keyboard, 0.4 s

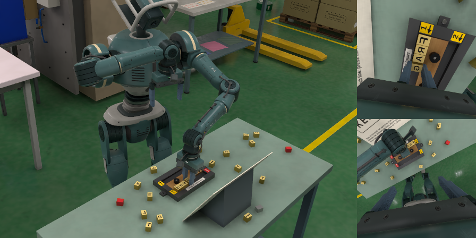R -5 794 1441, 0 100 0, -86 0 -51, 110. L 103 1124 1363, -1 100 0, -72 -1 69, 25. Base. Camera 1163, 3 52 85, 100 -6 0

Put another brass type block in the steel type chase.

L> a1 f3 s1 x9
